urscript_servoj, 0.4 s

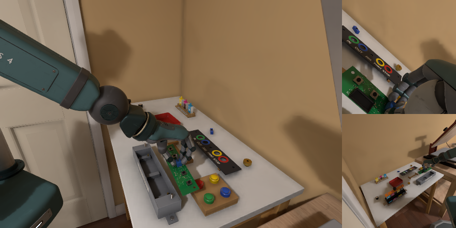R joints -43 1 127 3 0, 415 347 939, 15 13 -98, 72 67 19, 10, tips 16 34 124, 24 59 125, 6 59 125. Torso joints 492. Base. Camera 561 -27 1263, -37 83 -43, 91 41 0
servoj([-0.7429, 0.0212, 2.2242, 0.0548, -0.0063])
rq_move(229)
set_thumb([0.016, 0.034, 0.124])
set_index([0.024, 0.059, 0.125])
set_middle([0.006, 0.059, 0.125])
set_torso([0.492])
set_base([0.000, 0.000, 0.0000])

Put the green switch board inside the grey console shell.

servoj([-0.8226, -0.1270, 2.3805, 0.0521, 0.0003])
rq_move(255)
set_thumb([0.016, 0.043, 0.121])
set_index([0.023, 0.056, 0.124])
set_middle([0.006, 0.055, 0.123])
set_base([0.000, 0.000, -0.0005])
